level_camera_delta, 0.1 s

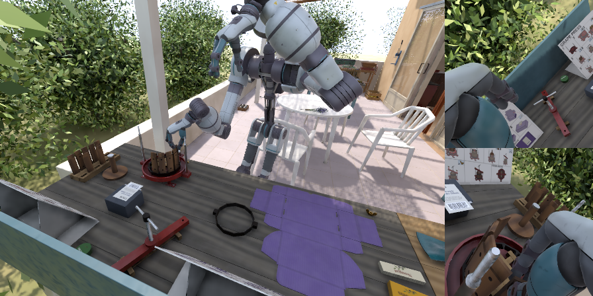R -234 555 978, -7 100 -2, -99 -7 -9, 3, tips 21 45 153, 30 67 155, 6 69 154. L 22 109 752, 0 100 0, 66 0 75, 119, tips 21 14 152, 30 -130 154, 6 -130 154. Base. Camera 743, 2 49 87, 100 -4 0

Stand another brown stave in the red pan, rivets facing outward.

R500501500500500500497t502508498i500494498m500497498 L500500500 B500500500
